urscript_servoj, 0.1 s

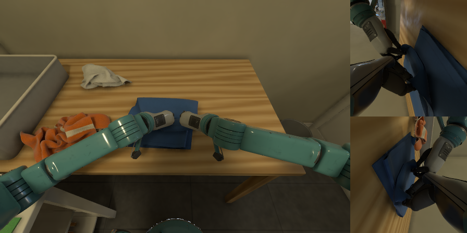R joints 55 37 -77 117 6 -54 2, 516 -67 51, 69 -17 -70, 29 96 4, 0, tips 14 37 124, 22 51 126, 2 49 126. L joints 41 29 -59 114 9 -55 -18, 522 52 50, 69 16 -71, -27 96 -4, 1, tips 14 -33 125, 22 -49 125, 8 -49 126. Torso joints 261. Base. Head 0 53. Camera 161 0 528, 61 0 -79, 0 -100 0
servoj([0.9584, 0.6440, -1.3372, 2.0353, 0.1042, -0.9361, 0.0321]) # right
rq_move(255) # right
set_thumb([0.014, 0.037, 0.124]) # right
set_index([0.022, 0.051, 0.126]) # right
set_middle([0.002, 0.049, 0.126]) # right
servoj([0.7086, 0.5090, -1.0248, 1.9934, 0.1589, -0.9612, -0.3063]) # left
rq_move(252) # left
set_thumb([0.014, -0.033, 0.125]) # left
set_index([0.022, -0.049, 0.125]) # left
set_middle([0.008, -0.049, 0.126]) # left
set_torso([0.261])
set_base([0.000, 0.000, 0.0000])
set_head([-0.0010, 0.9182])

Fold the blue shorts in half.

servoj([0.9617, 0.6439, -1.3381, 2.0324, 0.1089, -0.9379, 0.0287]) # right
set_thumb([0.018, 0.062, 0.113]) # right
set_index([0.019, 0.032, 0.117]) # right
set_middle([0.004, 0.042, 0.121]) # right
servoj([0.7119, 0.5102, -1.0258, 1.9908, 0.1639, -0.9620, -0.3099]) # left
rq_move(255) # left
set_thumb([0.017, -0.060, 0.114]) # left
set_index([0.019, -0.033, 0.117]) # left
set_middle([0.005, -0.040, 0.121]) # left
